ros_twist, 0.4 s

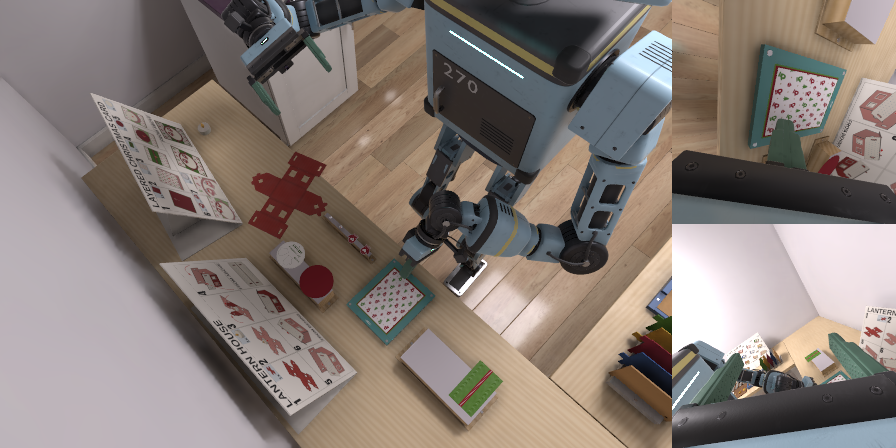R 403 -183 1308, 19 98 -7, 92 -21 -33, 110. L 402 100 854, 56 0 -83, 83 -1 56, 0. Camera 705 331 1974, -22 -36 -91, -73 68 -10

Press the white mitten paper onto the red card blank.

right_twist: {linear: {x: 0.000, y: 0.000, z: 0.000}, angular: {x: 0.00, y: 0.00, z: 0.00}}
right_gripper: {position: 0.110}
left_twist: {linear: {x: 0.035, y: -0.016, z: -0.053}, angular: {x: -0.01, y: 0.15, z: 0.02}}
left_gripper: {position: 0.000}
